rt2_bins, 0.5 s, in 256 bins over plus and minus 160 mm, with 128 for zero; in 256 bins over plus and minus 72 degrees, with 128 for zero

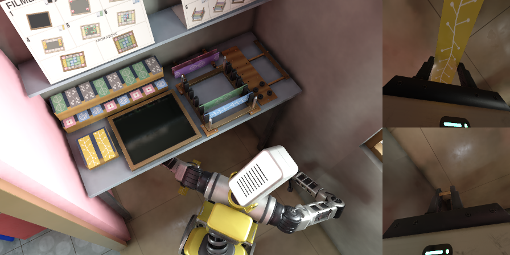R 410 -212 288, 12 10 -99, -62 78 0, 21. L 171 339 110, 0 0 -100, 1 -100 0, 57. Base. Camera -316 46 2049, 41 20 -89, 42 -91 -1

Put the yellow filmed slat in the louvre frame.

0 128 128 128 128 128 128 255 128 128 128 128 128 128 145 128 128 138
